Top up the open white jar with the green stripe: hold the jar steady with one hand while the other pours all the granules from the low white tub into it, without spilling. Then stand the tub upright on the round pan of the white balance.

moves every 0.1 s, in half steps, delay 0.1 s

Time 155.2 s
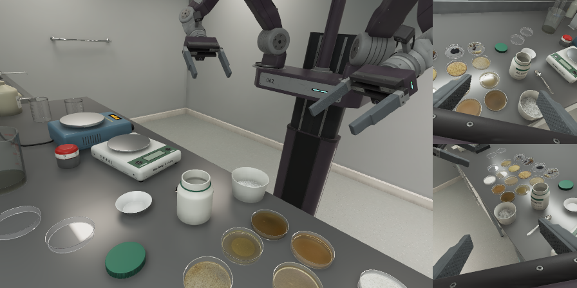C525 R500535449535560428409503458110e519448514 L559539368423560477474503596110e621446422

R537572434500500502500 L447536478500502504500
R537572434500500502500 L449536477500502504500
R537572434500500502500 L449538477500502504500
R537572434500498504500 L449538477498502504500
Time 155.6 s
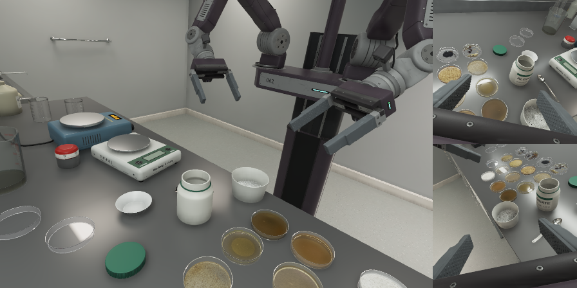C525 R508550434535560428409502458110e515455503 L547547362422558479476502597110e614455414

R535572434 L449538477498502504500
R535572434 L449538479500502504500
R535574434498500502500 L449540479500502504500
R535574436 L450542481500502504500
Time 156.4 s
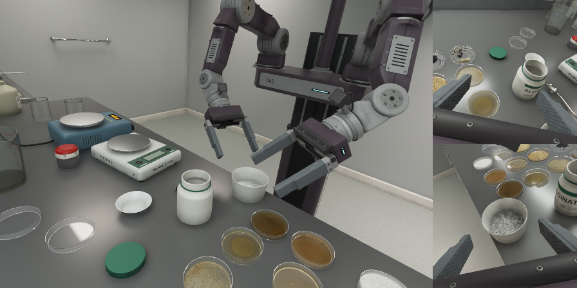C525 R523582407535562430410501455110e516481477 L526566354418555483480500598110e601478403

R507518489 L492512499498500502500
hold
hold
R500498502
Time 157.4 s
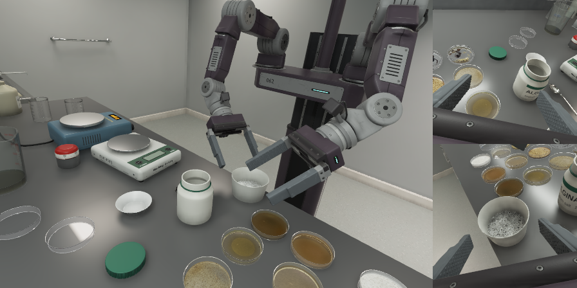C525 R524586404535562429410500456110e518487474 L524568353418554483480500598110e599482402

hold
hold
R504506496
R508516485
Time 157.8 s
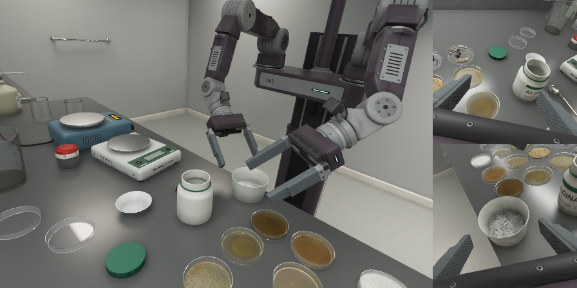C525 R524586404535562429410500456110e518486474 L524568353418554483480500598110e599482402

R517528470
R522536459
R523540457
R522536459
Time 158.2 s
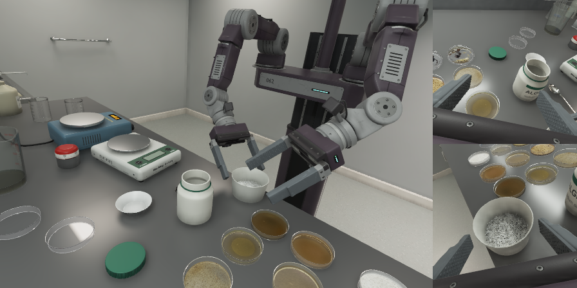C525 R527593397535562430410501456110e520493471 L524568353418554483480500598110e599482402

R519528468
R512520479
R507512487
R505506493
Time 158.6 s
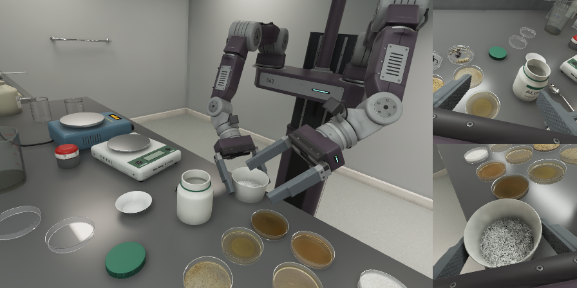C525 R530599390535562430410500456110e524502467 L525568353418554483480500598110e599482402

hold
hold
R500498502
R500498502500500500497
hold
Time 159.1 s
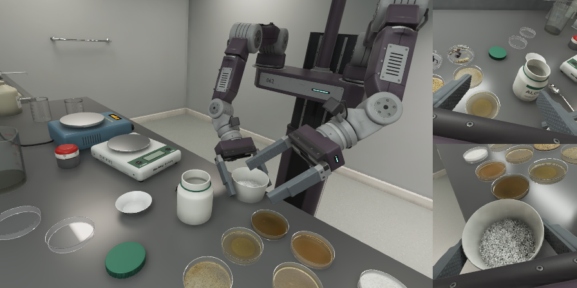C525 R531599389535562429410500456110e525503467 L524568353418554483480500598110e599482402

R500498502498498500497
hold
R500498504500500500497
hold
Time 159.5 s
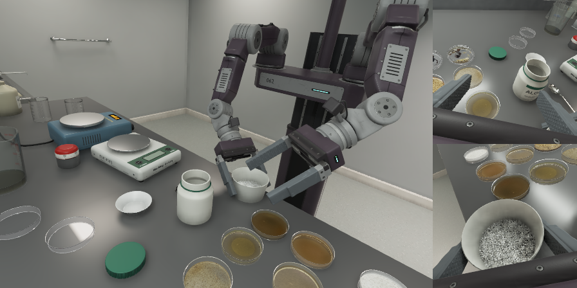C525 R531600389535561429411500455104e524504467 L524568353418554483480500598110e599482402

R500496502500500500497
hold
R500498502500500500497
hold
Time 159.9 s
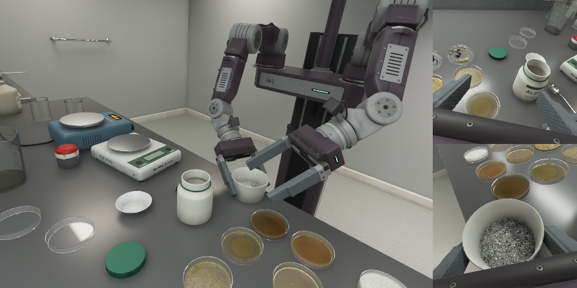C525 R531599389535562430410500455100e524503467 L524568353418554483480500598110e599482402

R500498504500500500497
hold
R500498502500500500497
hold
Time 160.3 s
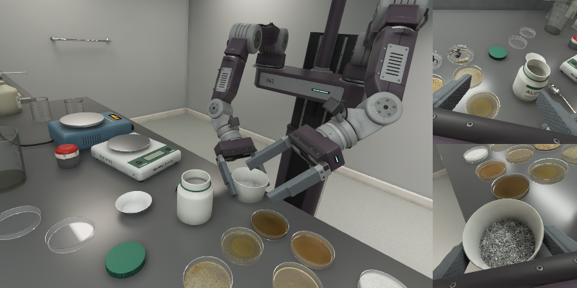C525 R531600389535562430410500455099e524503467 L524568353418554483480500598110e599482402

hold
R496486504
R489470505
R470446505501502506500
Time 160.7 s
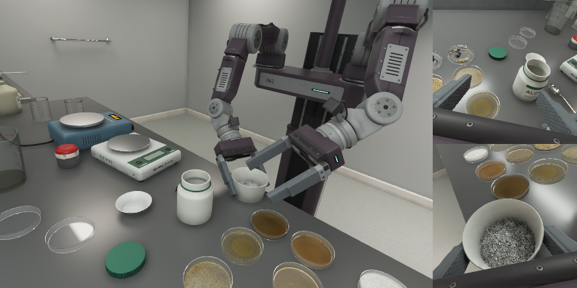C525 R530599389535562430410500455099e524503467 L524568353418554483480500598110e599482402

R454428505502502514500 L500498504
R436420503503504524500 L497502508
R424422500505504532500 L492508515
R413426495506504536500 L480516522
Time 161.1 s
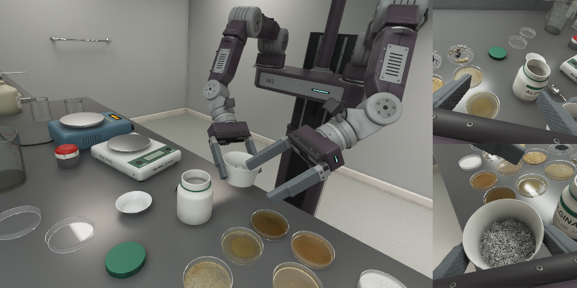C525 R521585390528566430410492457099e523489469 L524568354418554483480500598110e599482402

R405432492506506538500 L471524529
R398440487506506538500 L466532536
R396448483504506536500 L462534538
R401458479504506534500 L462534540
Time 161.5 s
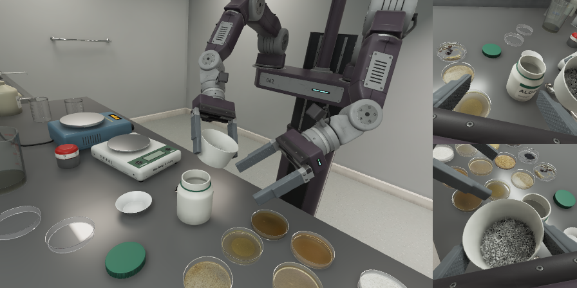C525 R502571388507574433414471459099e524478473 L519574359418554483480500598110e594485404

R413466475504506532500 L464532538
R426474472503506528500 L466532538
R442480466503504524500 L469528534
R464486462502504520500 L479520524
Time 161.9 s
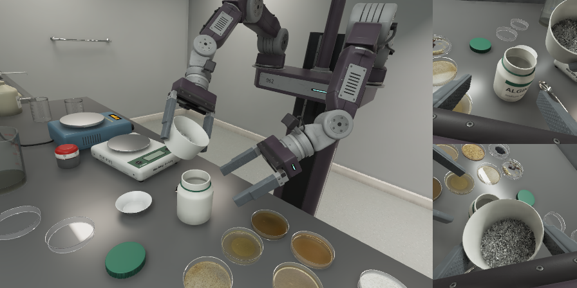C525 R482564383488575435421453461099e523481472 L510581367418554483480500598110e587491407

R484492462502504516500 L488512517
R501496470501502512500 L495504509
R508496483501502510500
R507496493
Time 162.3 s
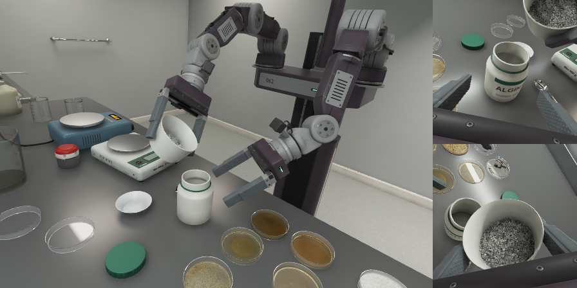C525 R477563375478574437426445461099e524489469 L507585370418554483480500598110e585493409

R506496499498500502500
R502498504
hold
hold
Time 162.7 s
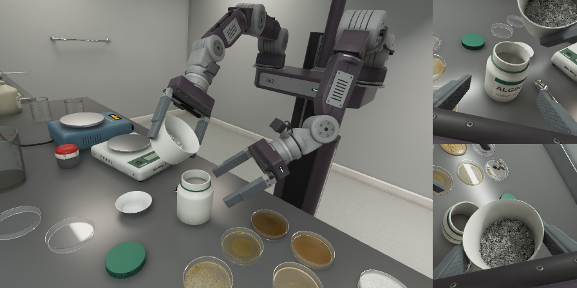C525 R478562373476574437427443462099e526489468 L507585370418554483480500598110e585493408

hold
hold
hold
hold
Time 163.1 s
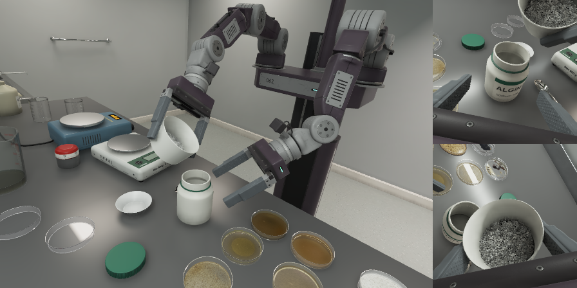C525 R478562373476574437427443462099e525489468 L507585370418554483480500598110e585494408

hold
R500498504500500500497
hold
hold
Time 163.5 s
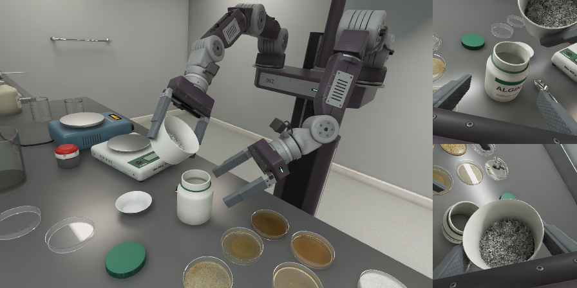C525 R478562373476574437427443462099e525489468 L507585370418554483480500598110e585494408

R502498502500498502500 L492502501
R502498498501494506500 L482510500
R503498492500488514500 L465522496
R503496488498482520500 L451530493
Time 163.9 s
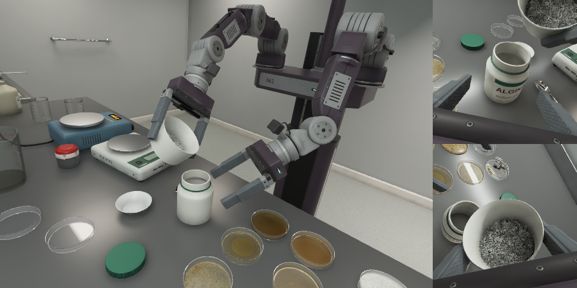C525 R478563373476574437429442460099e525490468 L505586370418554483480500598110e584496409

R504498483498480522500 L447534492
R504498481499478524500 L453530493
R504498481499478524500 L463522494
R504496481499478524500 L473516497
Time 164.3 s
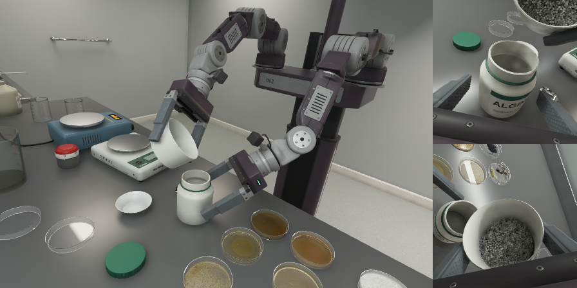C525 R478563369473569433446432451099e526492467 L494593368418555484481500598110e580509411

R506494481499478526500 L482510498
R506496483499478526500 L490504499500498500497
R504496483501478524500
R502496486500480520500
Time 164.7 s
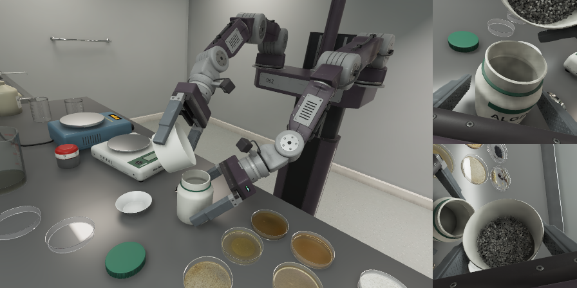C525 R479562364472564428468423444099e527496466 L490596367418555483480500598110e580517413

R503496492500486514500 L502498504500500500497
R504496496499492510500
R504498502498496504500 L502498504500500500497
R502498504
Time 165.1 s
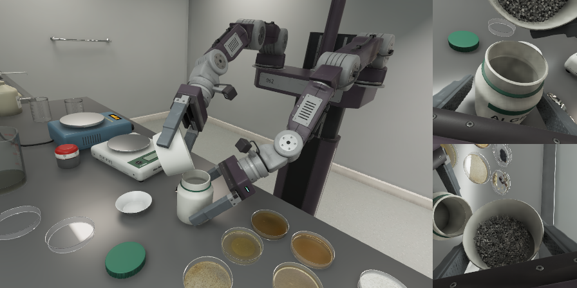C525 R479562361473561425484421441099e527500465 L489596367418555483480500598104e580518413

L502496504498500500497
hold
L502498504500500500497
hold
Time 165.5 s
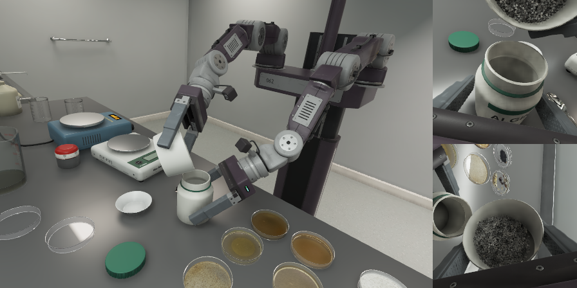C525 R479563361473561425484420441099e527501465 L489596367418555483480500598098e580517413

L502498504500500500497
hold
L502496504500500502497
hold
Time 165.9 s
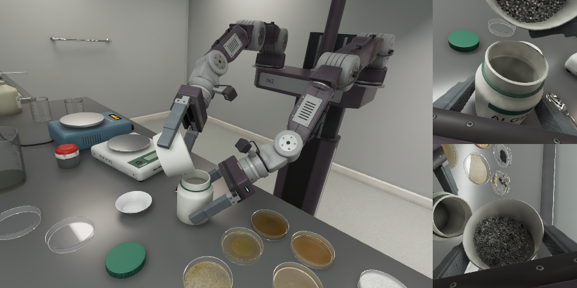C525 R479563361473561425484420441099e527501465 L489596367418555483480500598092e580518413

R503496508 L504498504500500500497
hold
R503496508 L502496504500500500497
hold
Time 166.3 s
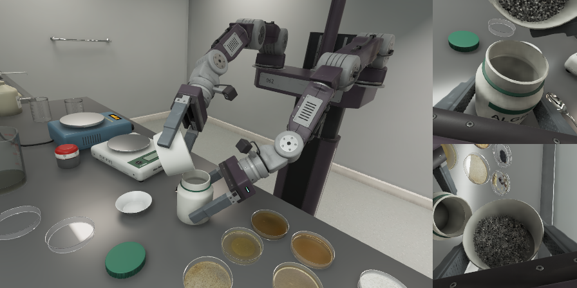C525 R479562361473560425484420442099e527500465 L489596367418554483480500598086e580518413

L502496504500500500497
hold
L502498504500500500497
hold
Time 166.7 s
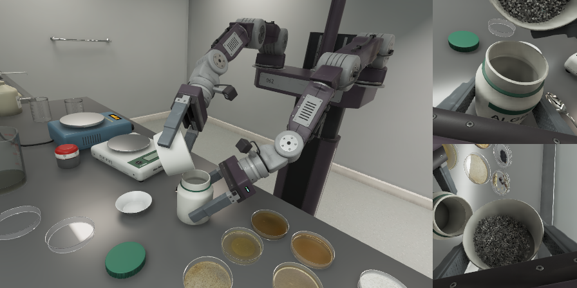C525 R479562361473561425484420441099e527499465 L489596367418554483480500598082e580518413

hold
hold
hold
hold
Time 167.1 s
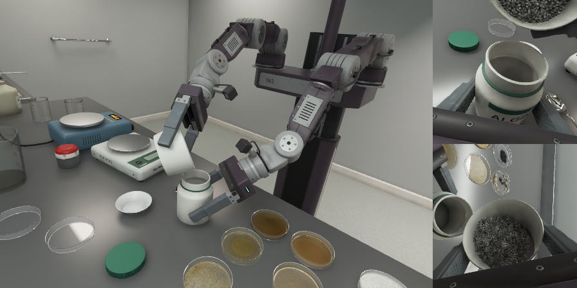C525 R479562361473560425484420442099e527499465 L489596367418554483480500598082e580518413

hold
R504496504500498504500
R504496504499494506500
R506496501497492506500
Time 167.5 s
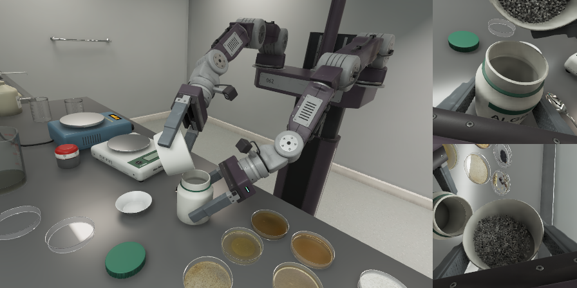C525 R480562361473560425485420441099e527499465 L489596367418554483480500598082e580518413

R506496499497490508500
R508496499497490510500
R508496501495490511500
R508496501495490511500
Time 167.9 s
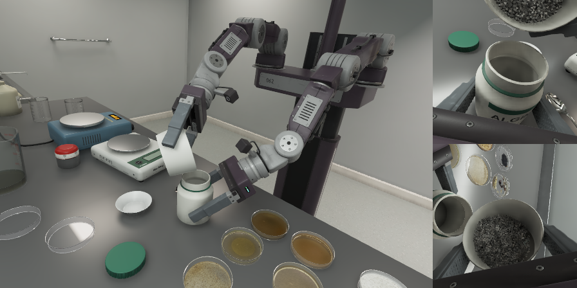C525 R481562360475557422494419442099e527499466 L489596367418554483480500598082e580518413

R508496501497490510500
R508496503497490508500
R508496503495490509500
R510498503493488511500
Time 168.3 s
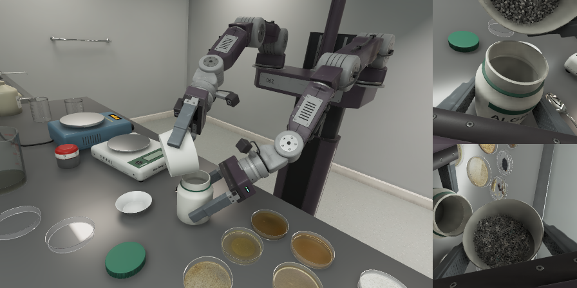C525 R482562360477554419504417444099e526498466 L489596367418554483480500598082e580518413

R510498501493488513500
R508498503495490511500
R506496503495492511500
R506496503497494508500
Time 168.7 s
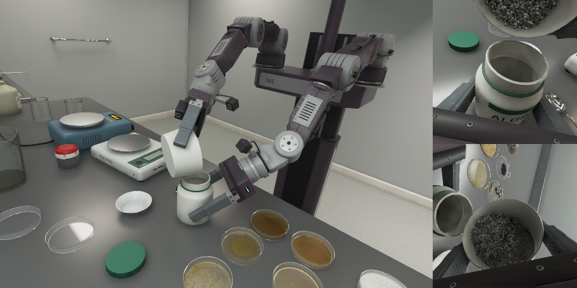C525 R483562359479549415515416448099e526498466 L489596367418554483480500598082e580518413

R506498503497496506500
R506498503497496506500
R504498504496496504500
R505498506496496504500
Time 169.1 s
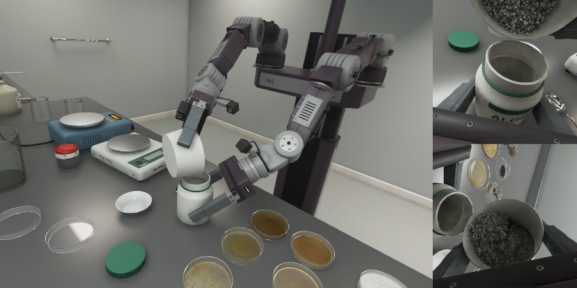C525 R484562359480545413521415451099e526498466 L489596367418554483480500598082e580518413

R505498506498496504500
R504496504498496504500
R504496504
R504498504498498502500
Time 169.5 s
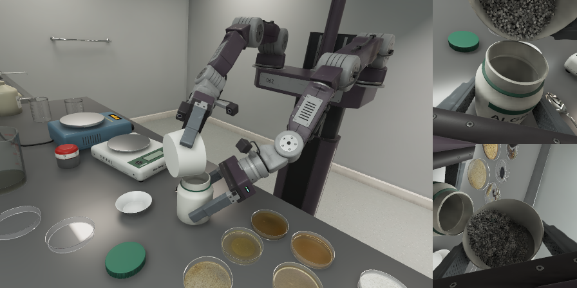C525 R484562359481543412525415453099e525499466 L489596367418554483480500598082e580518413

R504496504496498504500
R504498504496496504500
hold
R504498504498498502500
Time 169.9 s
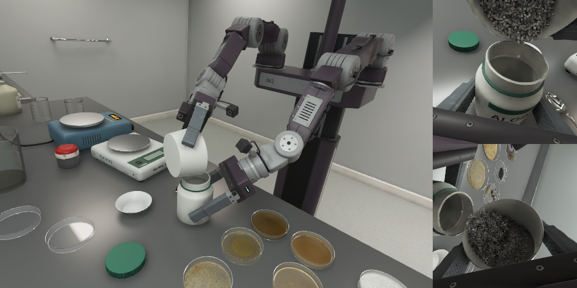C525 R485561359482541411528415455099e525499467 L489596367418554483480500598082e580518413

R504498504498498502500
R504498504498498502500
R502496504498498502500
R504498504498498504500
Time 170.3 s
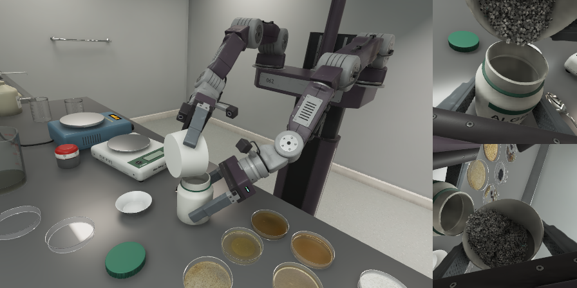C525 R485562359483540410530415456099e525499467 L489596367418554483480500598082e580518413

R504498504498498504500
R504498504498498502500
R502496504496498502500
R502498504
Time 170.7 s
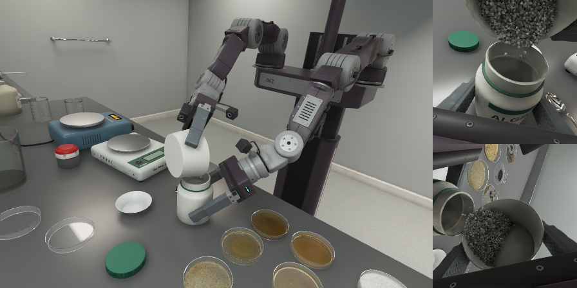C525 R486562359483539409532416458099e525499467 L489596367418554483480500598082e580518413

R504498504498498502500
R504498504498496502500
R504498504498496502500
R504498504498498502500
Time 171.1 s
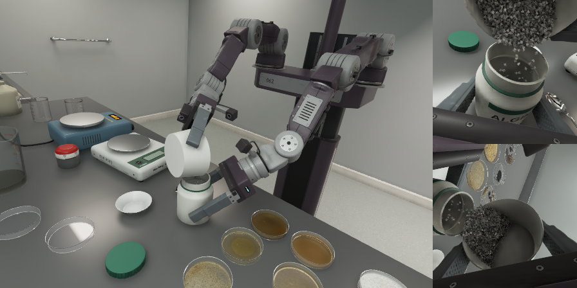C525 R486562359484537409535415460099e524500467 L489596367418554483480500598082e580518413

R504498504498498504500
hold
R502498504498498502500
R502498504496498502500
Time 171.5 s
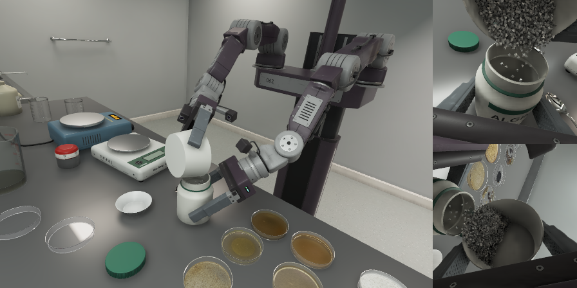C525 R486562359485536408537416461099e524500467 L489596367418554483480500598082e580518413

R504498504496498502500
R504498504498498502500
R504496502498498502500
R502496502498498504500
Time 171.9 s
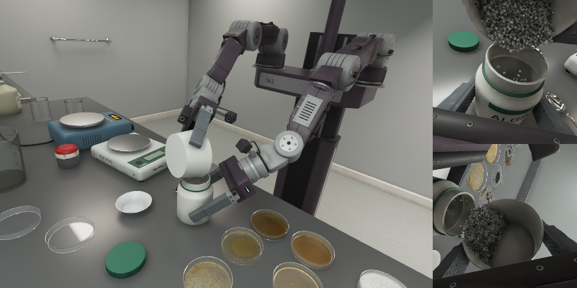C525 R487562359486534407539416463099e524501467 L489596367418554483480500598082e580518413

R502496504498498504500
R502498504498498502500
R504498504496498502500
hold
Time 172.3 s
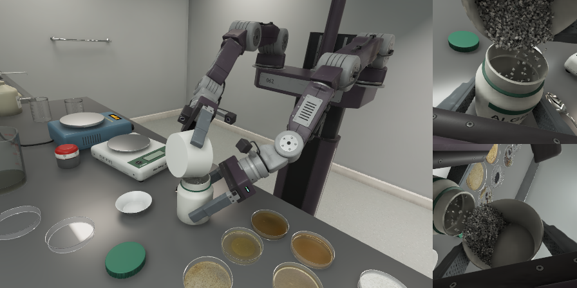C525 R487562359486533407542416465099e524502467 L489596367418554483480500598082e580518413

R504498504498498502500
R502498504498498502500
R502498504498498502500
R502498504498498502500
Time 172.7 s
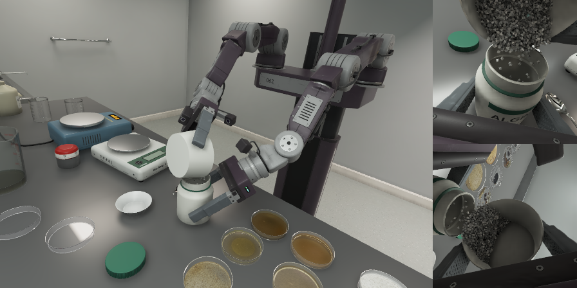C525 R487562359487531406543416467099e523502467 L489596367418554483480500598082e580518413

R504498504498498502500
R504498504496498502500
R504498504496498502500
R502498504498498504500
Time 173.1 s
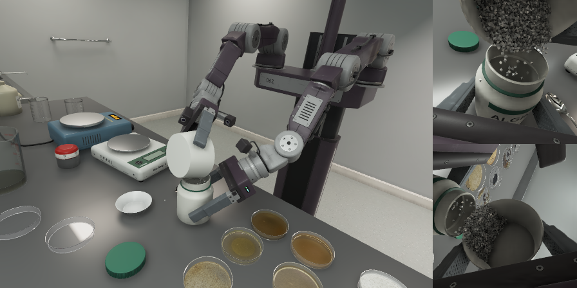C525 R488562359488529405545417469099e523503467 L489596367418554483480500598082e580518413

R502496504498498504500
R502496504498498502500
R502498504496498502500
R504498504496498502500
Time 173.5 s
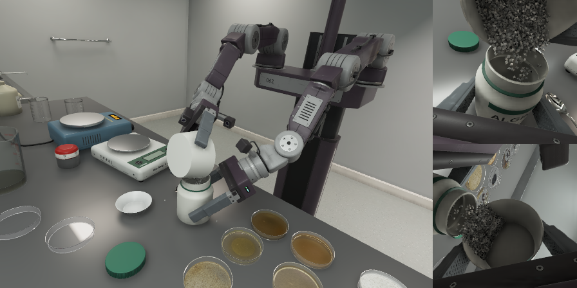C525 R488562360489528405548417470099e523504468 L489596367418554483480500598082e580518413

R504498504496496504500
R504498504496496504500
R502498504496498504500
R504498504496498504500
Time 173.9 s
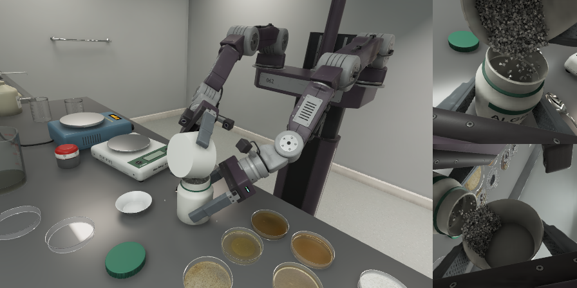C525 R488562360491525404551418473099e523505468 L489596367418554483480500598082e580518413

R504498504496496504500
R504498504494496505500
R504498504494496505500
R504500504494496505500
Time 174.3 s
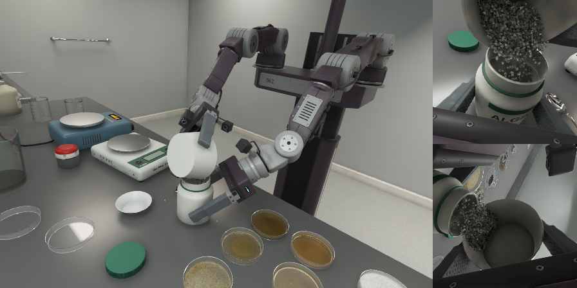C525 R489562360492522403554419477099e522507468 L489596367418554483480500598082e580518413

R504498504494496505500
R505498506495496507500
R505498506495496507500
R505498506494496505500
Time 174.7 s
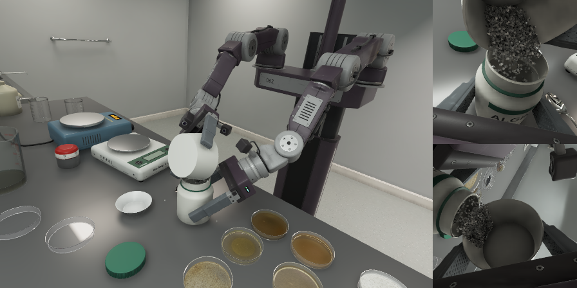C525 R490562360494518402558420482099e522510469 L489596367418554483480500598082e580518413

R504496504494496505500
R505498506494496505497
R505498506494496505500
R504498504496498504500
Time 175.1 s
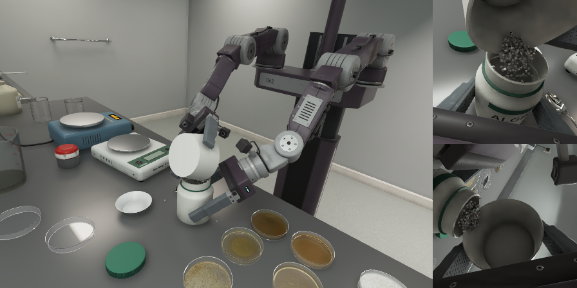C525 R490562360496514401561422487098e521513469 L489596367418554483480500598082e580518413

R504498504
hold
hold
hold
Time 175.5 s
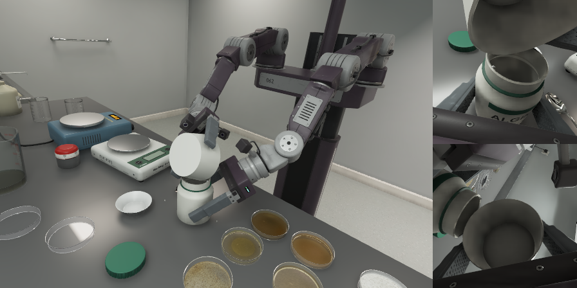C525 R491562361497513401563423488098e521514470 L489596367418554483480500598082e580518413

hold
hold
hold
hold
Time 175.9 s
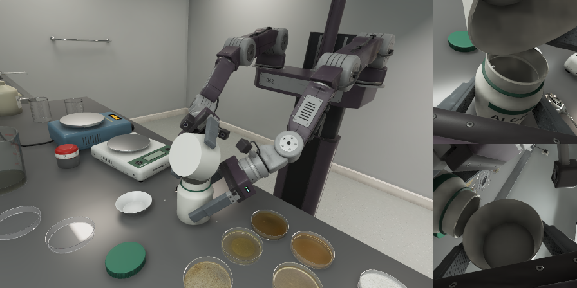C525 R491562361497513401563423488098e521514470 L489596367418554483480500598082e580518413

R502498502
hold
hold
R500498502
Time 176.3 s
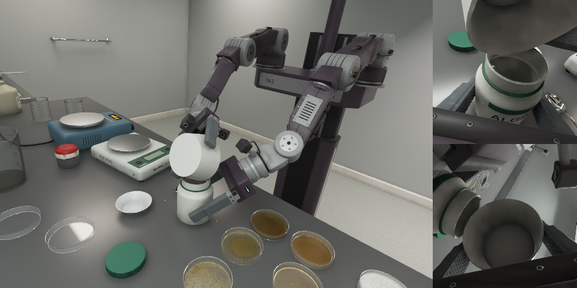C525 R491562361497513401563423488098e521514470 L489596367418554483480500598082e580518413

hold
R500498504498500500500
R496494504498502496500
R490490505499504492500
